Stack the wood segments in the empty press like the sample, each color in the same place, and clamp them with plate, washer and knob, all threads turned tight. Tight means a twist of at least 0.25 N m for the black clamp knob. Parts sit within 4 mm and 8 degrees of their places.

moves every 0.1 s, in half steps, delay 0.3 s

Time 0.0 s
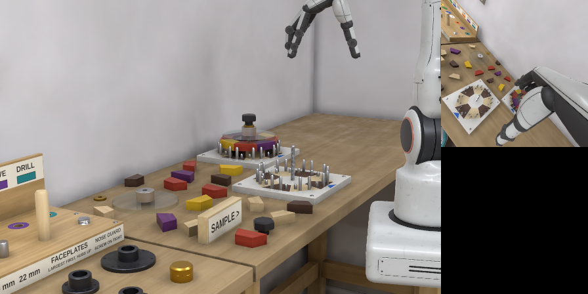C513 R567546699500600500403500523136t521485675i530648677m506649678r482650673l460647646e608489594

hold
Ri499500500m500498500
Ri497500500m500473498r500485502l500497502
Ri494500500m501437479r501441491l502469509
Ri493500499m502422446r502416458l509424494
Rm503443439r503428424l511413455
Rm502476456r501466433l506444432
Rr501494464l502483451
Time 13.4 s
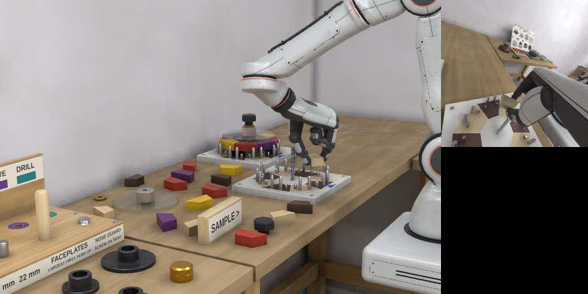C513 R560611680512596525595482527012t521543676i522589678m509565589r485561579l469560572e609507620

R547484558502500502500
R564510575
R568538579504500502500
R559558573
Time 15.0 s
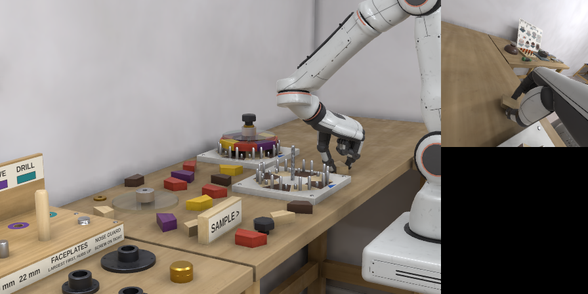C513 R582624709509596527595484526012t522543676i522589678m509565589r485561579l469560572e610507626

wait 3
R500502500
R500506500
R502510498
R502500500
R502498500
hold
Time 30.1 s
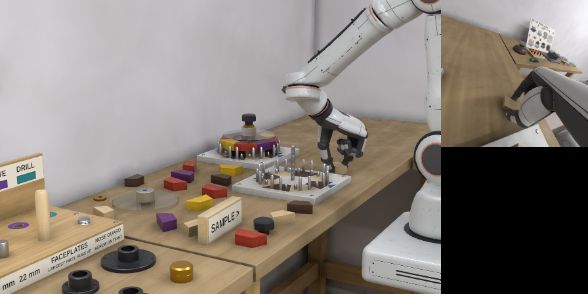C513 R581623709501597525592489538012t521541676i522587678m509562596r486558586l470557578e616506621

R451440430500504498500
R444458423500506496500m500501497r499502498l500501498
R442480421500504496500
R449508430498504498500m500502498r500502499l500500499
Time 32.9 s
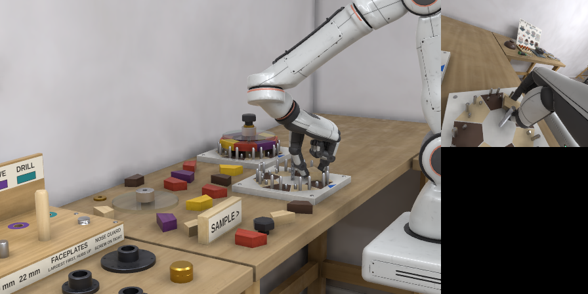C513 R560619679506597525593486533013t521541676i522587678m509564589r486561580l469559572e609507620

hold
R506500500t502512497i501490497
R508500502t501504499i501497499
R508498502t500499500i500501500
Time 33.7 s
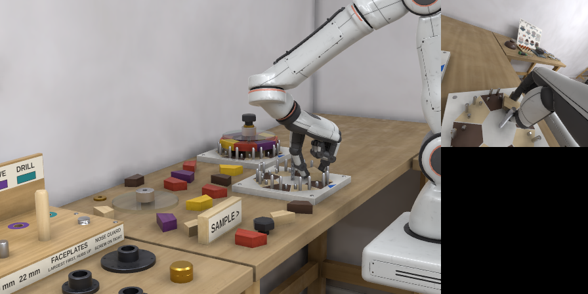C513 R560619680506597525593486533016t521539676i523587678m509564589r486561580l469559572e609507620

Ri499505501
Rt500501500i499506501
Ri499507501
R504498498t500497500i498514501m500499502r500499502l500499502
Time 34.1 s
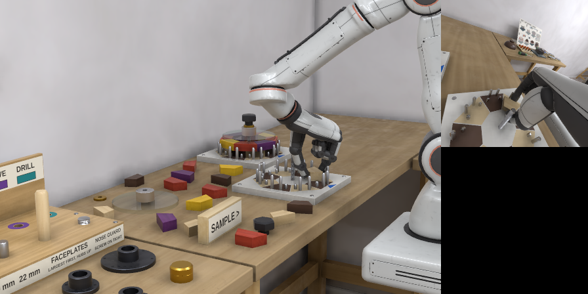C513 R561619680506597525593486533018t521536676i523587677m509564589r486561580l469559572e610507620

R502492498t500496501i498516502m500496506r500498506
R500484498i497518502m500497511r500498505l501497507
R502474498t500500501i497517502m500499507r500498510l501499504
R504464498i498515501m500500504l501498508
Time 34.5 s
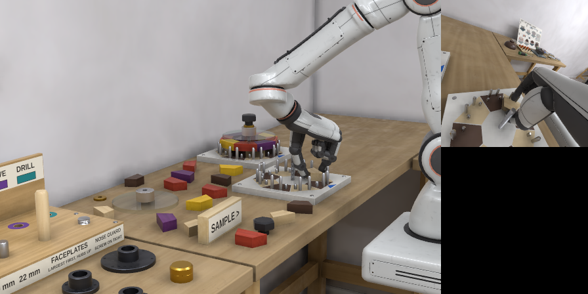C513 R560619680506597525593486533020t521535676i522589677m509564590r486560581l468559573e610507620

R506446496500498502500t501502500m499500503r500499506l501499506
R502428492500496504500i501496500m499500507r500500503l501499505
R489408484500492506500i501491500r500500502
R467400484500486508500i501491500m500500503l501500501
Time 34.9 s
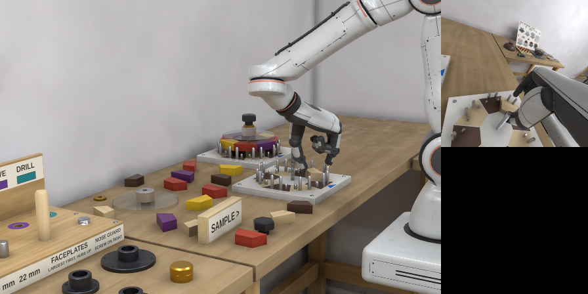C513 R560613679506597525593486533029t521534677i520607679m509561598r486557591l469556581e612506619

R431414489500482508500m500501502
R402440499500482510500
R384462507501480512500
R378478512501480512500
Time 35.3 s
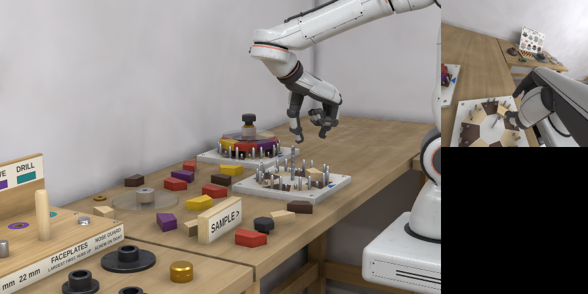C513 R555593676498597525591491541024t521535677i521601679m509561604r486557594l470556584e623505615

R377488514501478514500
R377492514499476516500
R379496514497474518500
R379498516497474518500
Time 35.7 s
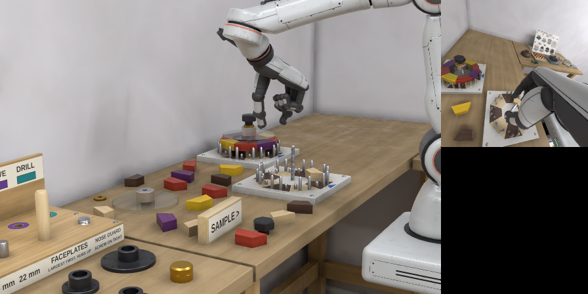C513 R529586677488596524585497553024t521535677i521600679m509562605r486557594l470555584e613506617

R379498518497474518500
R379498518497474518500
R377500518497474518500
R377504518495474516500
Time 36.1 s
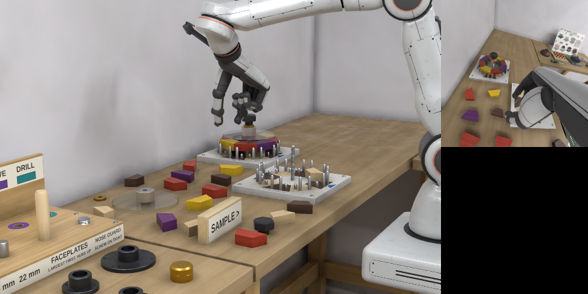C513 R502585680475595518574507567024t521535677i521600679m509562605r486557594l470555584e599509620

R377508518495474516500
R377514518495476516500
R379526518493478516500
R387542517493478516500
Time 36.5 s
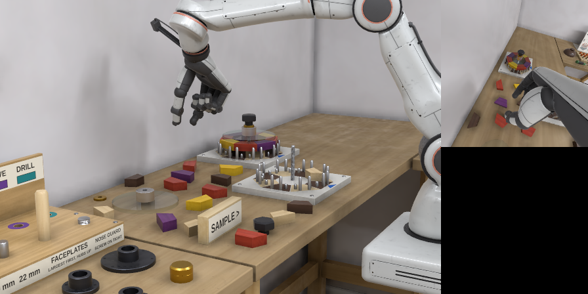C513 R474586682464593508559516579024t521535677i521600679m509562605r486557594l470555584e585515624

R401566517495478514500
R419586514495480512500
R446594511495484512500
R470588507496490510500
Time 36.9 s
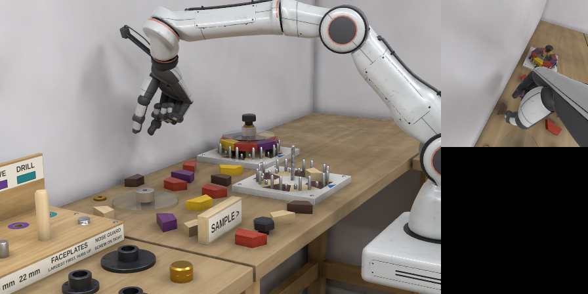C513 R448594685455589497544525586024t522535677i521600679m509562605r486557594l470555584e568527629

R488564503498494508500
R498538500500496506500
R502514500
R502504500
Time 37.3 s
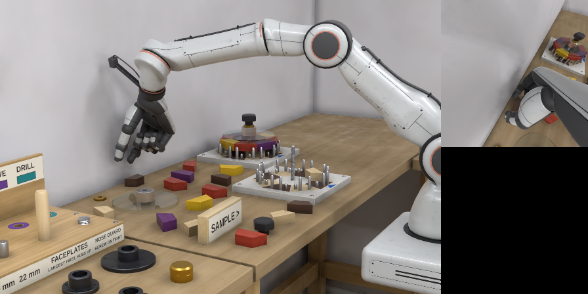C513 R437613686452587489534531589024t522535677i521600679m509562605r486557594l470555584e561535633

hold
hold
hold
hold
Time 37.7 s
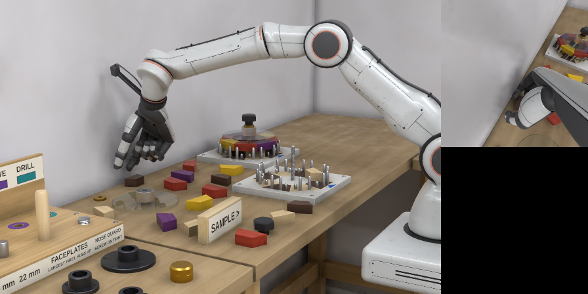C513 R437616686450586488532531589024t522535677i521600679m509562605r486557594l470555584e561535633

hold
R504496502
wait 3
R502516502498500500500
R500530502
R500532502
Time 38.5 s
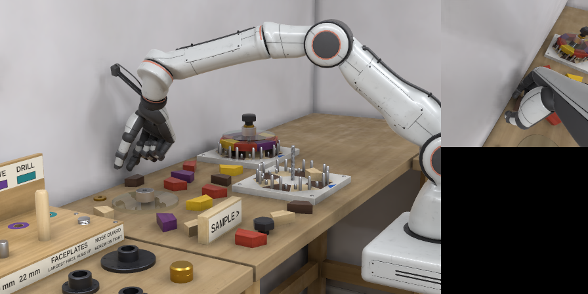C513 R437616686450586488532531589024t522535677i521600679m509562605r486557594l470555584e561535633

R502522500500500500500
R506512498
R510502494
R519498485
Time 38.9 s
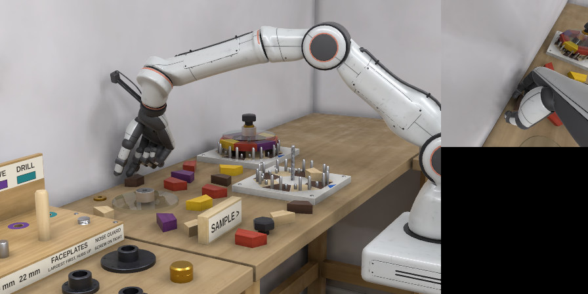C513 R437621686450586487532532589024t522535677i521600679m509562605r486557594l470555584e560536634

R527498477
R529498473
R529496475
R529496475
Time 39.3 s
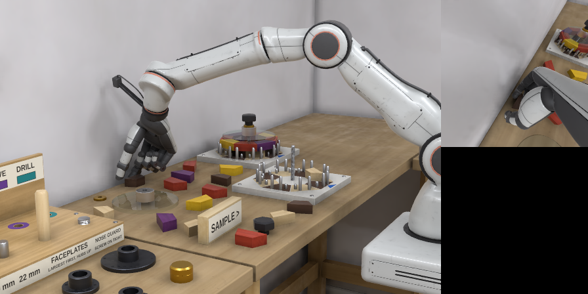C513 R439623685450586487532532589024t522535677i521600679m509562605r486557594l470555584e561534633

R527498477
R517498485
R508498496
hold
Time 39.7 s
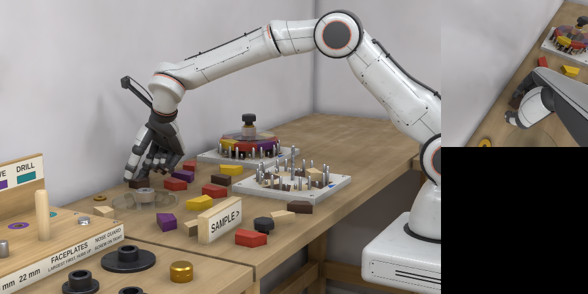C513 R445623679450586488532532589024t522535677i521600679m509562605r486557594l470555584e566529630

hold
hold
R498490504
R496482506
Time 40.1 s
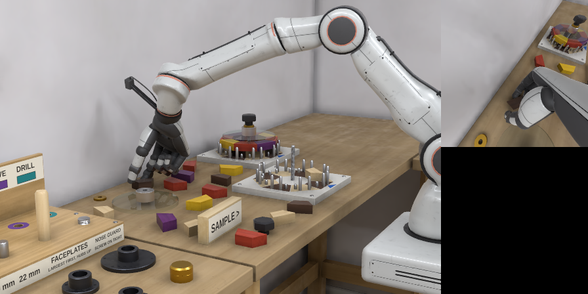C513 R447623677450586487532532589024t522535677i521600679m509562605r486557594l470555584e568527629

R498472504
R504464502502498498500
R504458500506488496500
R506458500510478492500
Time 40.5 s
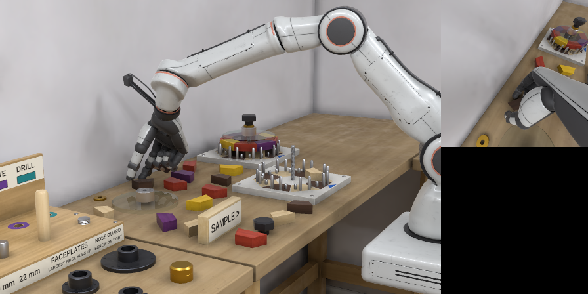C513 R446621678450586487532532589024t522535677i521600679m509562605r486557594l470555584e568527629

R510468502517460485500
R514480501525446481500
R514498499531440483500
R512510497533438486500
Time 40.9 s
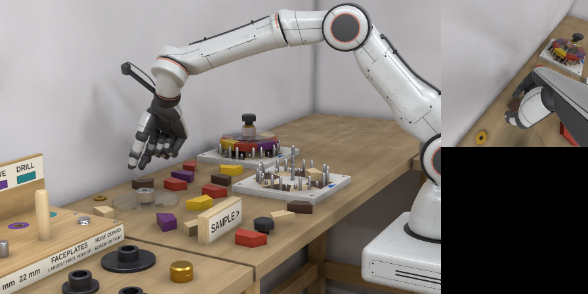C513 R447613678456589487522525594024t522535677i521600679m509562605r486557594l470555584e570525629

R510518498532444493500
R508520498530450497500
R506518498520464499500
R506514498512480499500
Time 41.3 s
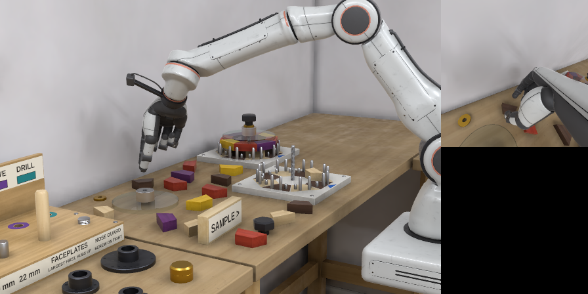C513 R450614678473596493479502598024t522535677i521600679m509562605r486557594l470555584e575522627

R504508500
hold
hold
hold
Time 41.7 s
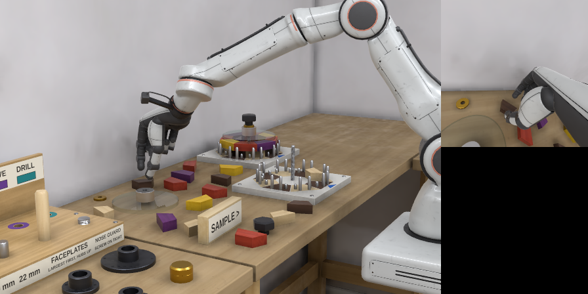C513 R451618678476597500456489589024t522535677i521600679m509562605r486557594l470555584e578519627

R504514502500500502500t500505500i500493500
R502528502498498502500
R502532502t500505500i500492500
R502522502t500505500i501492500
R504512500t500505500i501492500
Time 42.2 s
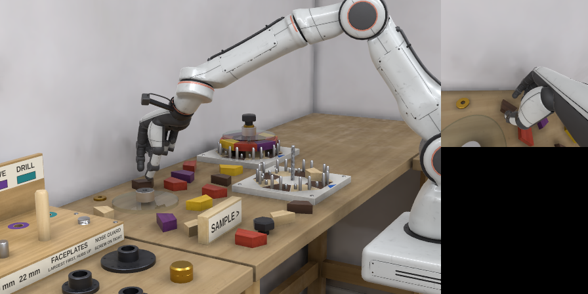C513 R451619678475597500456489589023t522536677i521598679m509562605r486557594l470555584e578519627

Rt500501500i500497499
Rt500505498i501492497m500500499r500500499
Rt500511497i501487496m500500495r500500496l500500497
Rt501516495i502484495l501500496
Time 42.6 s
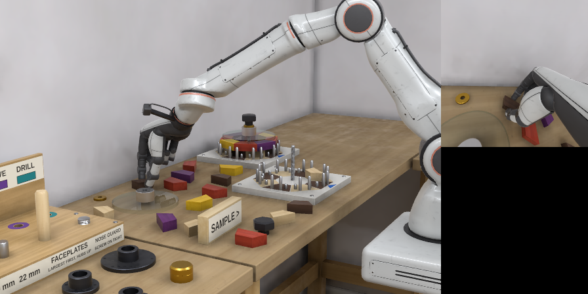C513 R451624678475597499456490589013t522541677i522590679m509562606r486557594l470555584e576520628

R502498502m500500495r500500496
Rt501517496m500500495r500500496l501501496
Rt501516496r500500496
R504496500m500500496r500501496l501501497
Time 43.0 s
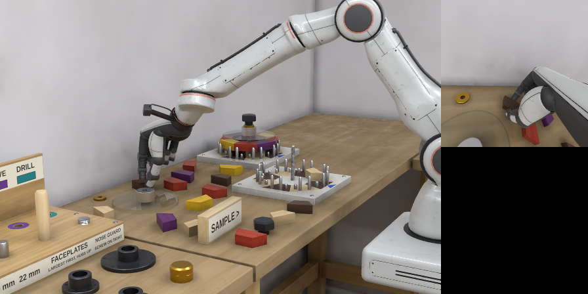C513 R451625678475597499456490589012t521541677i522587678m509562602r486557591l470556582e576520628

R510488502m500500496r500501496l500501497
R520476503500498500500
R544462506500492498500t502516496m500500496r499501496l500501497
R568458507498488496500m500500496l500501497
